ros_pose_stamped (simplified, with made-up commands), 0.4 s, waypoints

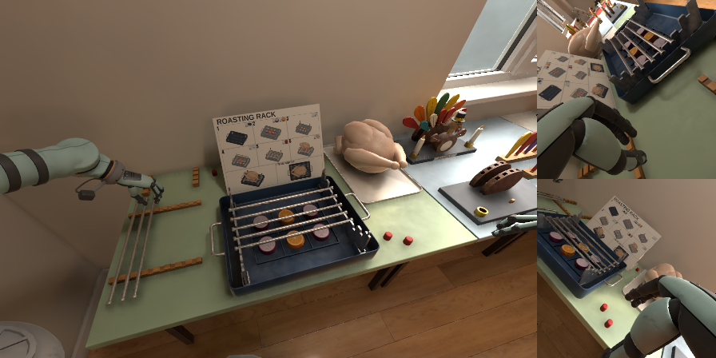R 440 -367 252, -5 19 -98, 77 64 9, 80, tips 12 -7 104, 17 85 105, 3 85 106. L 436 490 158, -4 7 -100, -64 76 8, 18, tips 13 -24 105, 18 -54 106, 4 -55 105. Base. Head 16 37. Camera 134 24 627, 70 22 -68, 27 -96 -3
right_pose: {position: {x: 0.4400, y: -0.3666, z: 0.2522}, orientation: {x: -0.419, y: -0.903, z: -0.077, w: 0.061}}
right_gripper: {position: 0.0796}
right_thumb: {thumb_x: 0.0125, thumb_y: -0.0069, thumb_z: 0.1043}
right_index: {index_x: 0.0174, index_y: 0.0855, index_z: 0.1054}
right_middle: {middle_x: 0.0031, middle_y: 0.0852, middle_z: 0.1057}
left_pose: {position: {x: 0.4363, y: 0.4904, z: 0.1584}, orientation: {x: 0.342, y: -0.939, z: -0.038, w: 0.005}}
left_gripper: {position: 0.0180}
left_thumb: {thumb_x: 0.0130, thumb_y: -0.0239, thumb_z: 0.1049}
left_index: {index_x: 0.0180, index_y: -0.0545, index_z: 0.1057}
left_middle: {middle_x: 0.0036, middle_y: -0.0546, middle_z: 0.1051}
base: {forward: 0.0000, left: 0.0000, turn_left: 0.000}
head: {pan: 0.276, tilt: 0.643}

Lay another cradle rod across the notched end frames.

right_pose: {position: {x: 0.4404, y: -0.3667, z: 0.2524}, orientation: {x: -0.419, y: -0.903, z: -0.076, w: 0.061}}
right_gripper: {position: 0.0798}
right_thumb: {thumb_x: 0.0125, thumb_y: -0.0071, thumb_z: 0.1048}
right_middle: {middle_x: 0.0032, middle_y: 0.0854, middle_z: 0.1057}
left_pose: {position: {x: 0.3869, y: 0.5287, z: 0.0898}, orientation: {x: 0.261, y: -0.964, z: -0.046, w: 0.011}}
left_gripper: {position: 0.0181}
left_thumb: {thumb_x: 0.0131, thumb_y: -0.0238, thumb_z: 0.1049}
left_index: {index_x: 0.0180, index_y: -0.0544, index_z: 0.1058}
left_middle: {middle_x: 0.0036, middle_y: -0.0542, middle_z: 0.1054}
base: {forward: -0.0002, left: -0.0001, turn_left: 0.000}
